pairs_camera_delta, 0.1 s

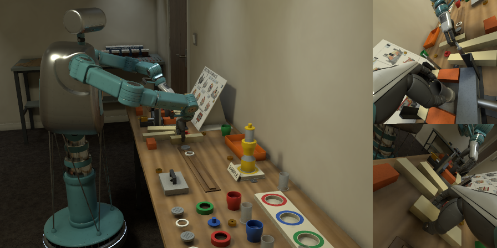R -24 63 1883, 1 95 32, -26 -31 92, 49, tips 15 15 124, 21 79 126, 4 79 125. L -101 -87 2121, -2 95 31, -85 -18 50, 33, tips 15 -21 125, 21 -71 125, 4 -69 126. Base. Camera 699, -1 -95 -32

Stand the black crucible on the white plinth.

R: position x=+0 y=+0 z=+0 grip=-7 thumb thumb_x=+0 thumb_y=+4 thumb_z=+0 index index_x=+0 index_y=-6 index_z=+0 middle middle_x=+0 middle_y=-5 middle_z=+0 | L: position x=+0 y=+0 z=+0 grip=+2 thumb thumb_x=+0 thumb_y=+0 thumb_z=+0 index index_x=+0 index_y=-2 index_z=+0 middle middle_x=+0 middle_y=-2 middle_z=+0 | base forward=+0 left=+0 turn_left=+0.0
